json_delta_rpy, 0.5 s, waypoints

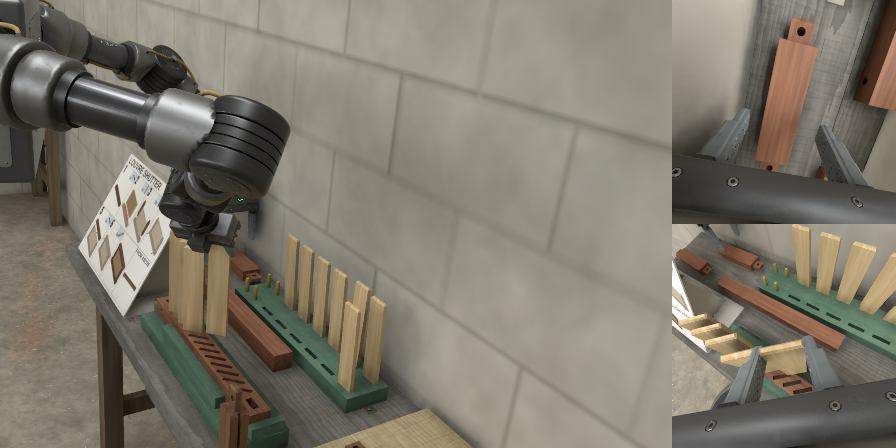R 437 -81 278, 38 59 -71, 84 -54 1, 41. L 582 417 88, 3 -17 -98, -97 -23 1, 72. Base. Camera 214 -1238 790, 34 87 -35, 94 -33 10

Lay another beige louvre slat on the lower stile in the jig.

{"right": {"position": {"x": -32.1, "y": 18.1, "z": -3.8}, "rotation": {"roll": 0.1, "pitch": 0.0, "yaw": 0.7}, "grip": 0.27}, "left": {"position": {"x": 0.6, "y": -0.1, "z": 0.2}}}
